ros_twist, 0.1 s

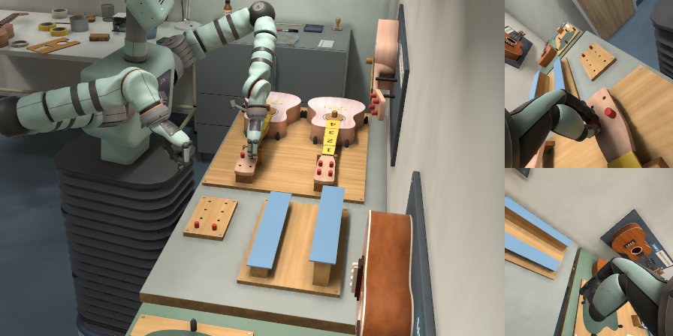R 381 -434 287, 0 1 -100, 97 -25 0, 0, tips 17 37 67, 15 39 104, 5 37 62. L 394 64 73, -1 14 -99, -30 95 14, 4, tips 12 -30 105, 20 -46 106, 6 -48 105. Base. Camera 893 -1485 934, -27 83 -49, 95 32 2

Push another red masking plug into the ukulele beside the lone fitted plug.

right_twist: {linear: {x: 0.000, y: 0.000, z: 0.000}, angular: {x: 0.00, y: 0.00, z: 0.00}}
right_gripper: {position: 0.000}
right_thumb: {thumb_x: 0.000, thumb_y: 0.000, thumb_z: 0.000}
right_index: {index_x: 0.000, index_y: 0.000, index_z: 0.000}
right_middle: {middle_x: 0.000, middle_y: 0.000, middle_z: 0.000}
left_twist: {linear: {x: 0.000, y: 0.000, z: 0.000}, angular: {x: 0.00, y: 0.00, z: 0.00}}
left_gripper: {position: 0.000}
left_thumb: {thumb_x: -0.020, thumb_y: 0.070, thumb_z: 0.020}
left_index: {index_x: 0.010, index_y: -0.050, index_z: 0.010}
left_middle: {middle_x: 0.008, middle_y: -0.032, middle_z: 0.015}
cmd_vel: {linear: {x: 0.000, y: 0.000}, angular: {z: 0.00}}
